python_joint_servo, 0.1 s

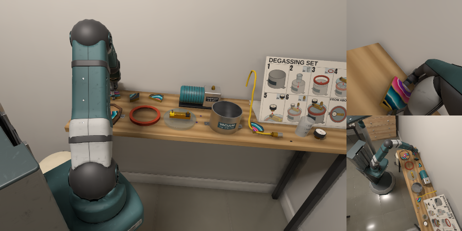R joints -51 35 95 13 1, 443 504 18, -1 1 -100, 64 77 0, 37, tips 15 11 125, 15 83 126, 6 44 70. Torso joints 482. Camera -74 -358 610, 61 53 -59, 69 -73 6
arm.servo_j([-0.897, 0.602, 1.662, 0.233, 0.021])
arm.gripper.move(0.037)
arm.move_thumb(0.015, 0.011, 0.125)
arm.move_index(0.015, 0.083, 0.126)
arm.move_middle(0.006, 0.044, 0.070)
torso.move(0.482)

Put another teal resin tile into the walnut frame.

arm.servo_j([-0.881, 0.592, 1.699, 0.184, 0.258])
arm.gripper.move(0.035)
arm.move_thumb(0.015, 0.012, 0.125)
arm.move_index(0.015, 0.082, 0.126)
arm.move_middle(0.006, 0.044, 0.071)
